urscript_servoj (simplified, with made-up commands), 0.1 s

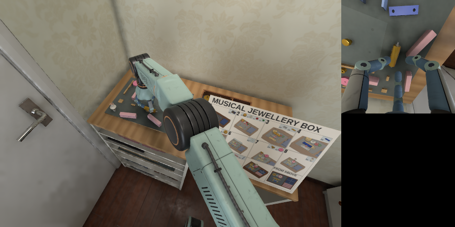R joints -47 66 37 -6 72 -117, 459 517 69, 0 0 -100, -97 24 0, 39, tips 0 -27 147, 24 14 146, -24 14 146. Torso joints 279. Base. Camera 40 236 698, 54 20 -82, 36 -93 0
servoj([-0.8251, 1.1464, 0.6462, -0.1019, 1.2549, -2.0500])
rq_move(186)
set_thumb([0.000, -0.027, 0.147])
set_index([0.024, 0.014, 0.146])
set_middle([-0.024, 0.014, 0.146])
set_torso([0.279])
set_base([0.000, 0.000, 0.0000])

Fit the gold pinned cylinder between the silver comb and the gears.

servoj([-0.8217, 1.1452, 0.6488, -0.0999, 1.2440, -1.6715])
rq_move(184)
set_index([0.024, 0.014, 0.147])
set_middle([-0.025, 0.014, 0.146])
